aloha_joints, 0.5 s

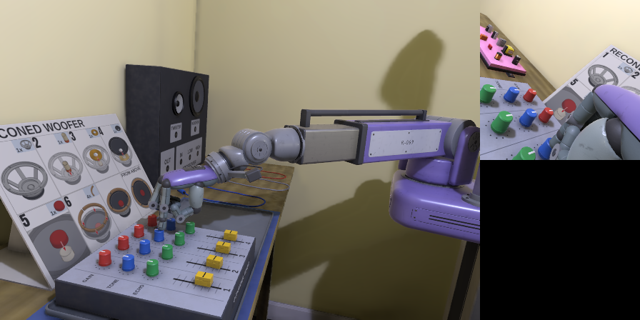R joints -52 88 133 2 -28 5, 522 636 77, 18 35 -92, 63 68 38, 0, tips 22 45 80, 17 51 120, 6 36 87, -9 32 78, -19 32 71. Torso joints 561. Camera 172 1071 332, 42 -88 -22, -89 -44 7
[-0.904, 1.534, 0.133, 0.027, -0.497, 0.086, 0.00, 0.022, 0.045, 0.080, 0.017, 0.051, 0.120, 0.006, 0.036, 0.087, -0.009, 0.032, 0.078, -0.019, 0.032, 0.071, 0.561]

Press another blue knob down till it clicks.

[-0.942, 1.563, 0.155, -0.036, -0.546, 0.160, 0.00, 0.021, 0.045, 0.080, 0.018, 0.048, 0.119, 0.006, 0.036, 0.088, -0.009, 0.032, 0.078, -0.019, 0.032, 0.071, 0.561]
